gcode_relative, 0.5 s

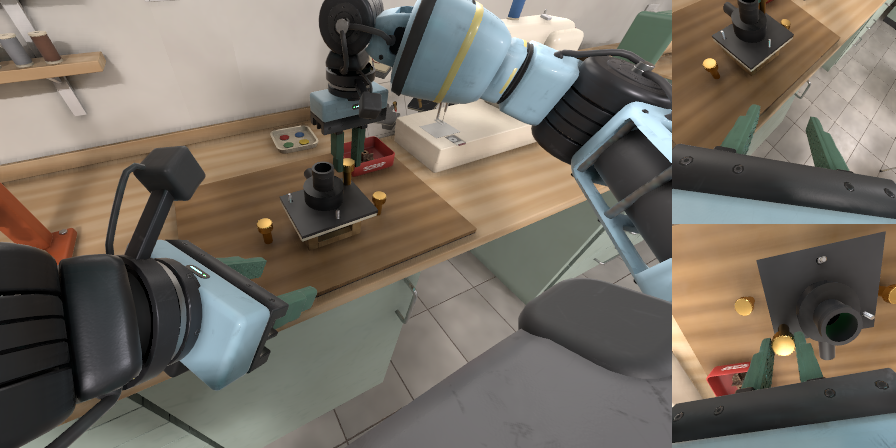R 567 -267 1027, 1 0 -100, 0 100 0, 25. L 361 -67 1062, 36 -64 -68, -88 -48 -1, 56. Base. Head -29 45. Camera 188 -39 1308, 63 -34 -70, -48 -88 0

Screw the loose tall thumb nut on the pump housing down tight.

T1 G91 G1 X-0.7 Y0.3 Z-0.2 A0.4 B0.4 C-59.6 S20.1
